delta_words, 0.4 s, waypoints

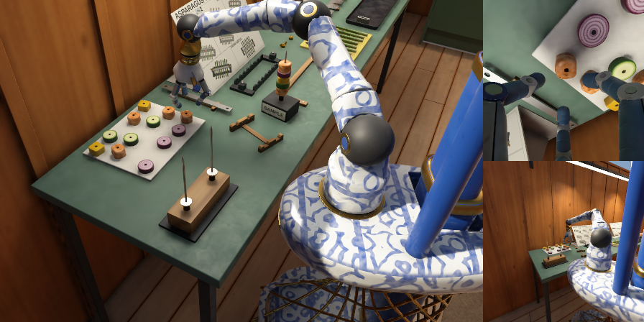R -141 786 1133, -9 99 11, -98 -11 19, 52, tips 0 -34 146, 30 17 146, -29 17 146. Base. Camera 1676, 2 68 74, 100 -3 0

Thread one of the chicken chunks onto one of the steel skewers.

R right 40 away 22 cw 5 open 1t500500500i500500500m500500500 B506485542
